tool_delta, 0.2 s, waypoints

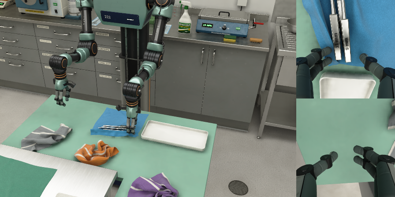R -445 951 1420, 0 100 -1, -31 -1 -95, 31, tips 0 -24 145, 12 24 147, -12 24 146. L -66 1008 1271, 2 100 5, 22 -5 97, 56, tips 0 37 145, 12 -36 147, -12 -36 146. Base. Camera 1884, 1 55 84, 100 -1 0

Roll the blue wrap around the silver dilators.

R499500500499501500501t500500500i500501500m500500500 L500500503500500500501t500500500i500500500m500500500 B500501500
